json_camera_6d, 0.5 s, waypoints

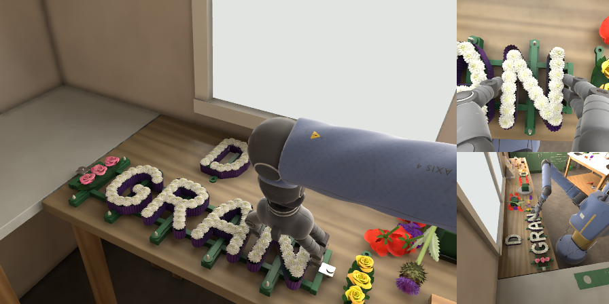R 127 198 822, 15 58 80, 88 29 -37, 112, tips 0 -69 176, 15 65 178, -15 67 178. Base. Camera 683, 2 -82 -58
{"arm": {"position": [0.127, 0.198, 0.822], "rotation": [0.451, -0.761, 0.466, 0.880, 0.292, -0.374], "gripper": 0.112, "thumb": [0.000, -0.069, 0.176], "index": [0.015, 0.065, 0.178], "middle": [-0.015, 0.067, 0.178]}, "base": [0.000, 0.000, 0.000]}

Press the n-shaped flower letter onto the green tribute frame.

{"arm": {"position": [0.127, 0.199, 0.822], "rotation": [0.454, -0.760, 0.466, 0.880, 0.299, -0.369], "gripper": 0.126, "thumb": [0.000, -0.075, 0.176], "index": [0.015, 0.073, 0.178], "middle": [-0.015, 0.073, 0.178]}, "base": [0.000, 0.000, 0.000]}
